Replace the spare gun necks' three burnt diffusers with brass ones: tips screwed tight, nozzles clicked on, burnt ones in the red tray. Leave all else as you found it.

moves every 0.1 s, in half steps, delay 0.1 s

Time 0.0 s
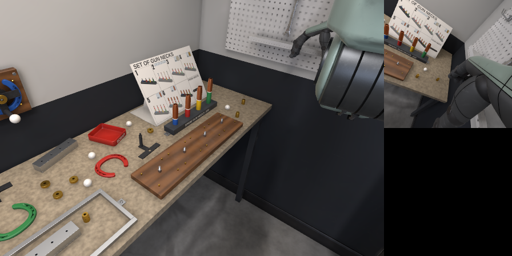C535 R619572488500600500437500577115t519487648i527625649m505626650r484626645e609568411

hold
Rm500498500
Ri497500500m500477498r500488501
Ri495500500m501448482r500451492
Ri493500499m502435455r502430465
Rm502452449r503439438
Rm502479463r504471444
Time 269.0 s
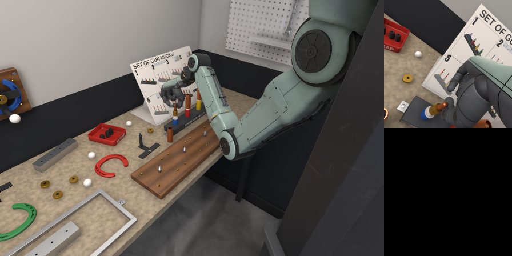C535 R484633487500600500422500562003t519541628i524575631m508552589r487548579e542614402

R516500491500490500500t507495502
R513500502500490500500t507495502
R506498513500490500500
R492500521500490500500t503497501
R475500522500490500500t500499500
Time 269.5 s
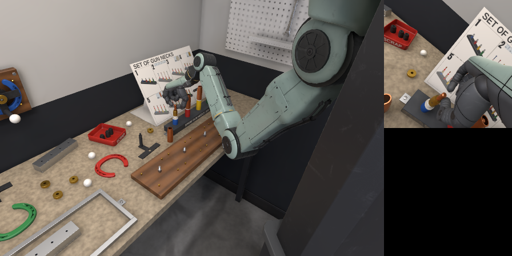C535 R486633488499600500416500554008t526536630i524575631m508552589r487548579e543613405

R467500514502490499500t497501499
R466500504502490499500t496502499
R473500487500490500500
R482498474500490500500t498502500
R497500476500490500500
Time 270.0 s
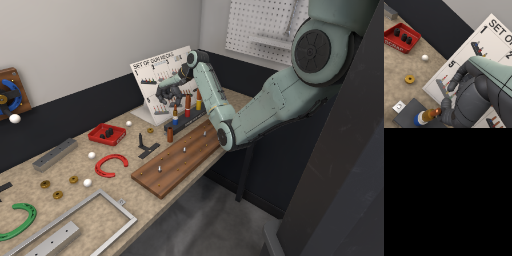C535 R479633489500600500411500546007t521537629i524575631m508552589r487548579e540610408

R509500481500490500500t503501500
R513500482500490500500
R515500481500490500500t505498500
R518500484500492500500t506498501
R519500486500492500500
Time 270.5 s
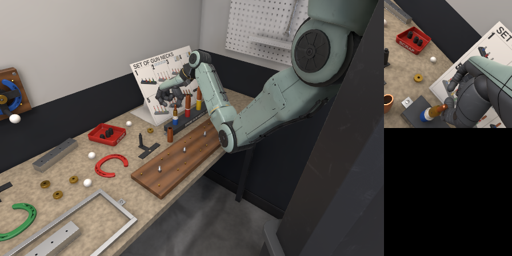C535 R481633486500600500407500537003t519541628i524575631m508552589r487548579e541611407

R520500490500492500500t507495502
R518498497500490500500t507495502
R510498507500490500500t507494502
R503500516500490500500t506495501
R486500517500490500500
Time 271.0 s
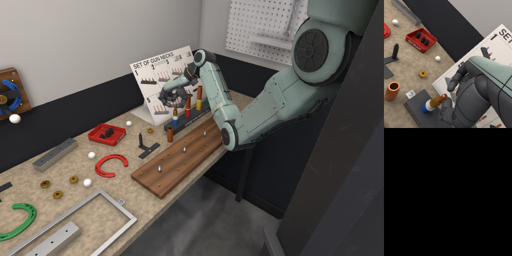C535 R484633487500600500404500526007t525537629i524575631m508552589r487548579e543609411

R470500513502490499500t499500500
R463500502502490499500t496502500
R467500493500490500500
R477498479500490500500t497502499
R491498469500490500500
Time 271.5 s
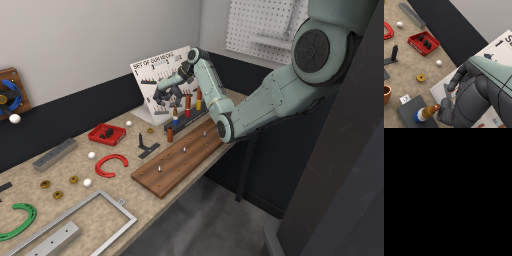C535 R477633488500600500402500517007t524537629i524575631m508552589r487548579e539606414

R505500476500490500500
R514500483500490500500
R519500486500490500500t504499501
R521500488500492500500t505498501
R522500491500492500500t506498501
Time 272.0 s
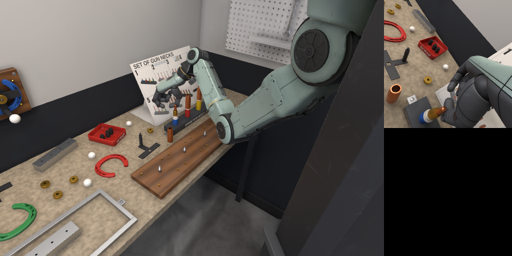C535 R479633484500600500400500506004t518540628i524575631m508552589r487548579e540607413

R523500493500492500500t507497501
R522500498500490500500t508496502
R520500503500490500500t508495502
R509500510500492500500
R496500516500492500500t506495502
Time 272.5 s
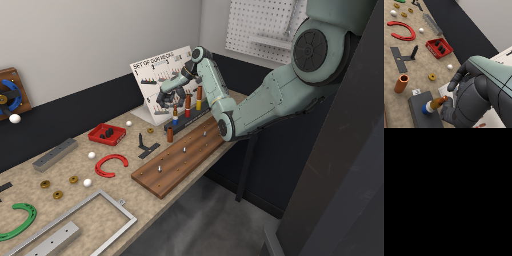C535 R483633485500600500400500496005t523539628i524575631m508552589r487548579e541605416

R481498512500490500500
R469498501500490500500t499499500
R464500492502490501500t496502499
R469500486502490501500t495502499
R482498489500494500500t497502499
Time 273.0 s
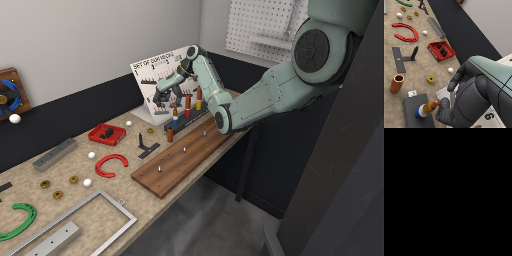C535 R476634485500600500401500486008t525536629i524575631m508552589r487548579e537601419

hold
hold
hold
R504500484500496500500
R508500471500492500500
